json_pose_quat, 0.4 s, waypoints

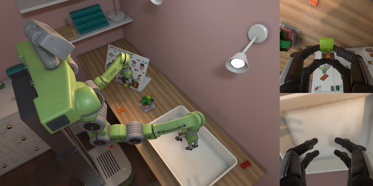R 482 -430 195, 0 0 -100, 14 99 0, 41, tips 18 -28 147, 18 29 147, -18 28 146, -18 -28 146. L 469 222 151, 6 0 -100, -31 95 -2, 25, tips 18 20 146, 18 -21 146, -18 -5 141, -18 5 141. Base. Camera 45 -675 1195, 32 55 -77, 84 -55 -4
{"right": {"position": [0.482, -0.430, 0.195], "rotation": [0.001, -0.069, -0.998, 0.002], "gripper": 0.041, "thumb": [0.018, -0.028, 0.147], "index": [0.018, 0.029, 0.147], "middle": [-0.018, 0.028, 0.146], "ring": [-0.018, -0.028, 0.146]}, "left": {"position": [0.469, 0.222, 0.151], "rotation": [0.027, -0.159, 0.987, -0.003], "gripper": 0.025, "thumb": [0.018, 0.020, 0.146], "index": [0.018, -0.021, 0.146], "middle": [-0.018, -0.005, 0.141], "ring": [-0.018, 0.005, 0.141]}, "base": [0.000, 0.000, 0.000]}

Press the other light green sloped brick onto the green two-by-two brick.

{"left": {"position": [0.504, 0.095, 0.168], "rotation": [0.223, -0.031, 0.974, -0.012], "gripper": 0.010, "thumb": [0.018, -0.008, 0.133], "index": [0.018, 0.018, 0.126], "middle": [-0.018, 0.016, 0.129], "ring": [-0.018, -0.015, 0.129]}}
